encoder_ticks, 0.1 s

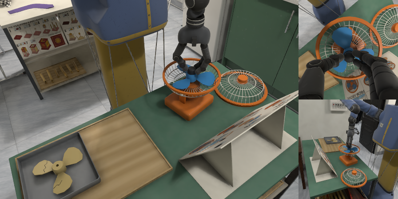R joints 114 21 -106 125 -71 14 140, 570 15 205, 0 0 -100, 59 81 0, 23, tips 0 -23 175, 15 20 178, -15 25 179. Torso joints 686. Camera 1140 -468 755, -64 32 -70, 50 87 -5
3349,2281,844,3467,1236,2211,3638,23,0,-23,175,15,20,178,-15,25,179,686

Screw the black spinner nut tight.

3371,2280,841,3467,1243,2230,3642,41,0,-37,176,15,35,178,-15,37,179,687
